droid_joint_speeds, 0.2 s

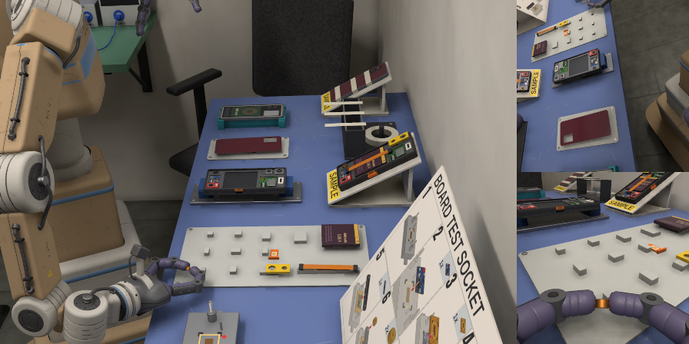R joints -38 50 -35 53 69 62 172, 169 -479 24, 85 48 -20, 49 -87 0, 7, tips 0 -13 129, 0 11 130. L joints 72 39 -47 125 -76 18 143, 297 65 301, -10 -74 -67, -83 43 -35, 126, tips 0 75 146, 0 -74 147. Torso joints 585. Base. Camera -22 -1456 800, 27 81 -51, 93 -35 -6

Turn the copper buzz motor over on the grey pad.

[0.02, -0.06, 0.08, -0.06, -0.07, 0.10, 0.01, 1.00, 0.000, 0.000, 0.000, 0.000, 0.000, 0.000, 0.00, 0.00, 0.00, 0.00, 0.00, 0.00, 0.00, 0.00, 0.000, 0.000, 0.000, 0.000, 0.000, 0.000, 0.000, 0.000, 0.000, 0.00]
